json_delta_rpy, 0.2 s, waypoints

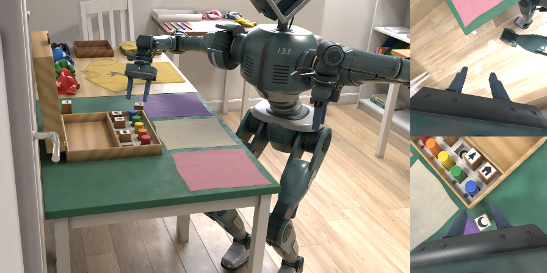R 337 -411 839, 44 18 -88, 38 -93 0, 53. L 368 315 955, 0 0 -100, -98 -17 0, 50. Base. Camera 1737 826 1525, -76 -50 -41, -57 82 6

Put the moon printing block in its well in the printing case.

{"right": {"position": {"x": -9.7, "y": -5.3, "z": -1.6}, "rotation": {"roll": 0.0, "pitch": 0.3, "yaw": 9.1}, "grip": 0.52}, "left": {"position": {"x": 0.0, "y": 0.1, "z": -0.3}}, "base": {"forward": 0.0, "left": -0.3, "turn_left": 0.0}}
